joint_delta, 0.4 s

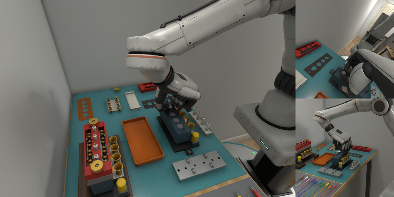R joints -10 30 81 -62 132 127, 557 1 76, 6 -17 -98, -95 -32 0, 4, tips 25 49 155, 26 84 157, 9 64 90, -14 61 80, -31 59 73. Torso joints 415. Base. Camera 713 451 462, -13 -80 -59, -99 15 1

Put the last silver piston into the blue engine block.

R500503507513482514496t501505498i501495498m500499500r499500499l501500500 B500500500
